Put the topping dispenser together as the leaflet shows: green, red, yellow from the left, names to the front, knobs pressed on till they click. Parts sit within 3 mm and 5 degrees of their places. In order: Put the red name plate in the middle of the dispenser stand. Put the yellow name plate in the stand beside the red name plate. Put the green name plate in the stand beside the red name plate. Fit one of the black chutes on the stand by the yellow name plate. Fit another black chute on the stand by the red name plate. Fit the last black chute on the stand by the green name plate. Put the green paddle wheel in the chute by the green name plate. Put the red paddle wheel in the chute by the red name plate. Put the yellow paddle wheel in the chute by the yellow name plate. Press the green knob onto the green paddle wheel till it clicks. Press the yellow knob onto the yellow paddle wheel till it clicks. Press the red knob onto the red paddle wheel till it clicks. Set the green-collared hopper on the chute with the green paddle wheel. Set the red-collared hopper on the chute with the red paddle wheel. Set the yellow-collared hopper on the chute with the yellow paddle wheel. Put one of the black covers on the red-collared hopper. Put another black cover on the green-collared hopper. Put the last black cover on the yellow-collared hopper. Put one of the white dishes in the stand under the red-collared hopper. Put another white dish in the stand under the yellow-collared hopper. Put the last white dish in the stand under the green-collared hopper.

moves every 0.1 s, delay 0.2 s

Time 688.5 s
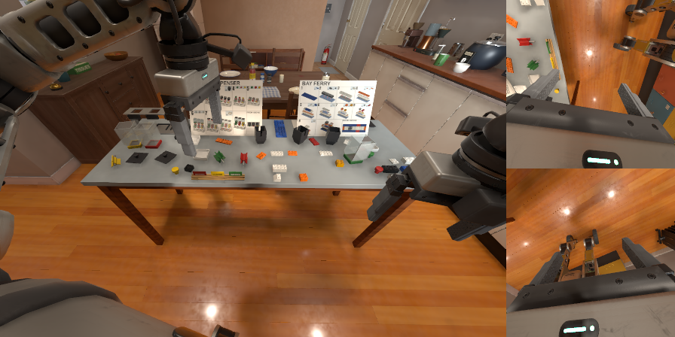C545 R566567285500600501596500472110e623516240 L475551326500600500472500404110e408519311 E516545

R519523474
R513516482
R508509489
R504504495
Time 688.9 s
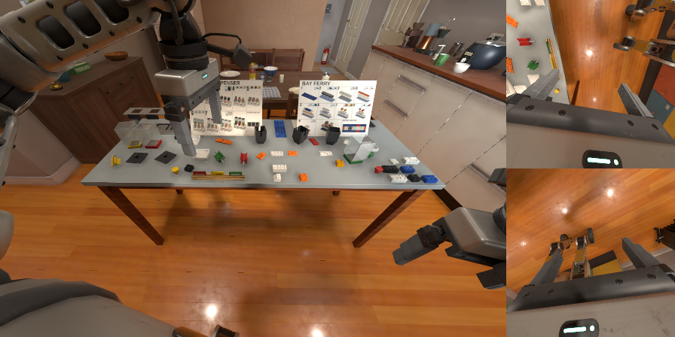C545 R576579270500600500596500472110e628525221 L475551326500600500472500404110e408519311 E516545

hold
hold
E502500
E519496
E548489
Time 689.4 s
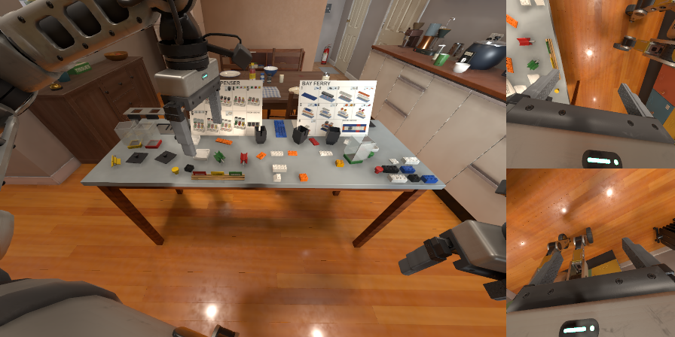C545 R578581268500600500596500472110e628527216 L475551326500600500472500404110e408519311 E516545

E578482
E596478
E592479
E568484
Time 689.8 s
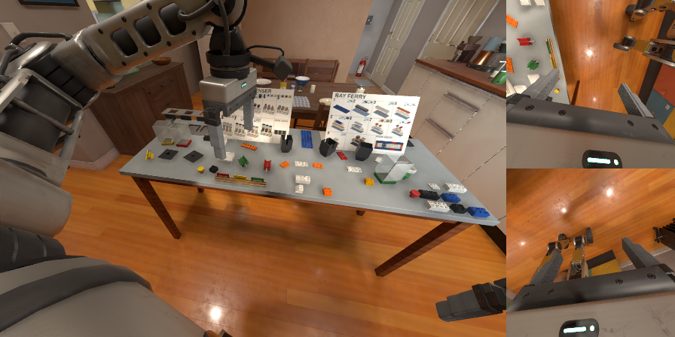C543 R583582254500600500590500457110e624528195 L491552329500600500457500410110e422520325 E525543

hold
hold
hold
hold
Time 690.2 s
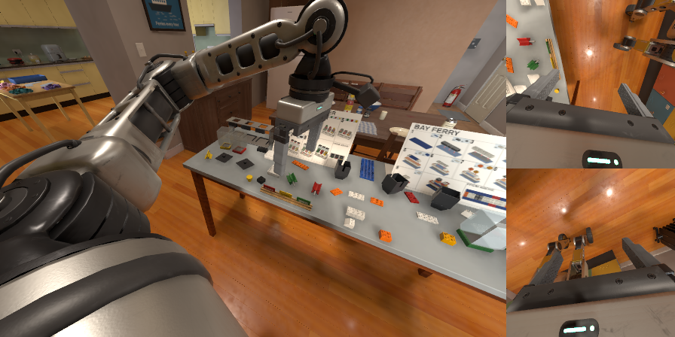C538 R586583225500600500571500430110e605529155 L524553325500600500430500429110e458521344 E544538

hold
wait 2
L502504497e502496499
L506509492500499500500e504494499
L511518486500497500500e508497500
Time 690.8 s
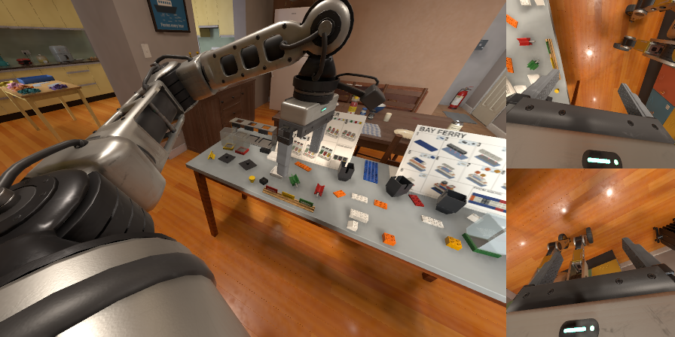C538 R586583224500600500570500429110e605529154 L525554325500600500429500430110e459522344 E545538

L515526480500496500460e515503501
L518533475500495500460e522508501
L519537471500494500460e527510500
L518539469500494500460
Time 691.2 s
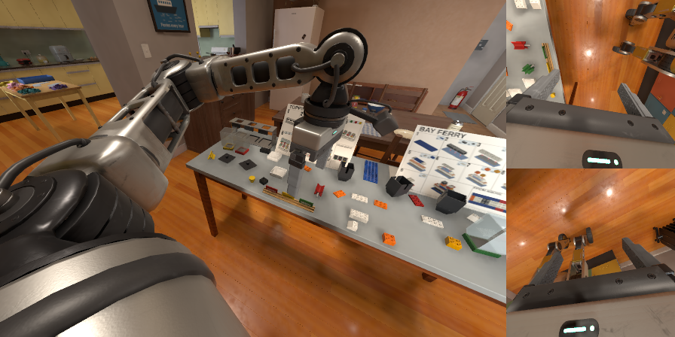C538 R586583224500600500570500429110e605529154 L530563318500600500432500427092e463521344 E545538

L516539469500495500462
L513540469500495500500
L512541469500495499500
L510541469500495499500
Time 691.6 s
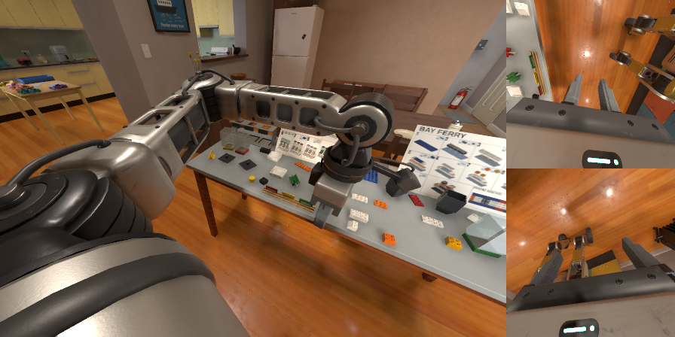C538 R586583224500600500570500429110e605529154 L538580304499600500439500421030e476526344 E545538

L508541469500495500500
L506542469500495500500
L504542469500495499500
L503538472500496499500
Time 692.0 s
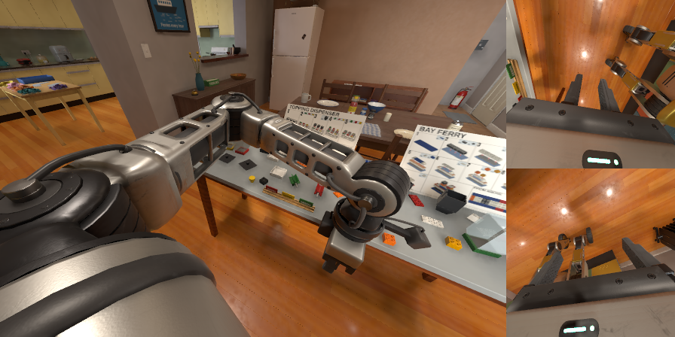C538 R586583224500600500570500429110e605529154 L542598291499600500445500416030e488535341 E545538

L502532476499496500500
L502522483e513511491
L501513489500499499500e508506494
L501506496
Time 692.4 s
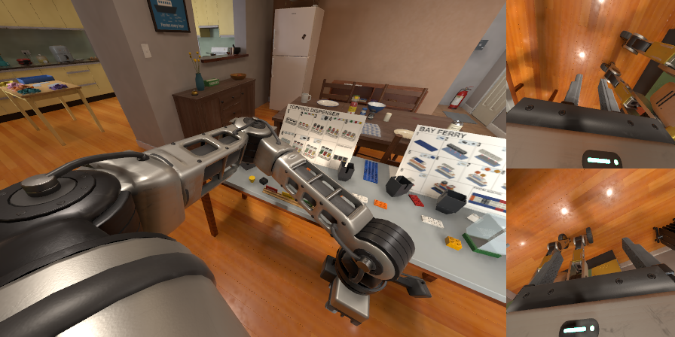C538 R586583224500600500570500429110e605529154 L543614279499600500451499413030e498546335 E545538

hold
hold
hold
B500500502
B500500509
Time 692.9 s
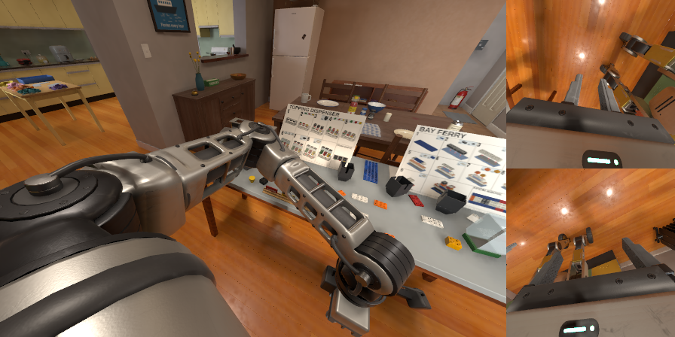C538 R586583224500600500570500429110e605529154 L543616277500600500451500413030e500547334 E545538

B500500519
B500500529
R500500501 L499500500 B500500538
L499500500500499500500 B500500547
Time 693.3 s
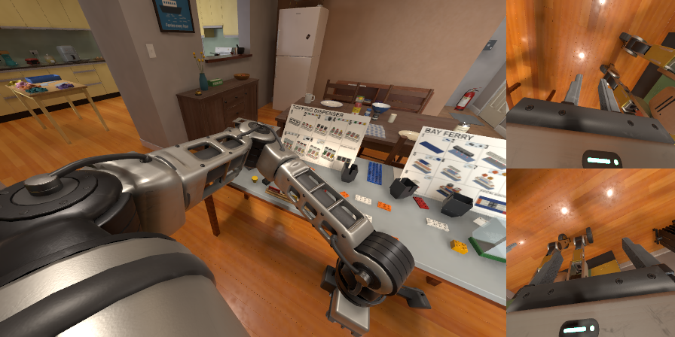C538 R586583224500600500570500429110e605529154 L543616277500600500451500413030e500547334 E545538

B500500555
B500500561
R500500501 B500500567
B500500572
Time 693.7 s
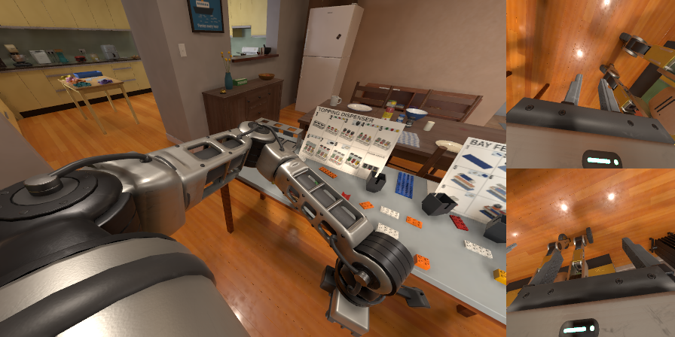C538 R586583224500600500570500429110e606529157 L543616277500600500452500412030e497547334 E545538

B500500576
B500500579
B500500580
B500500580
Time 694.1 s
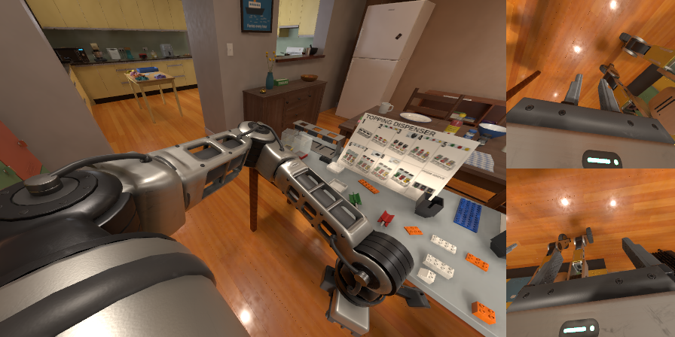C538 R586584224500600500570500429110e607529158 L543616277500600500452500412030e496547334 E545538

B500500579
B500500576
B500500572
B500500568
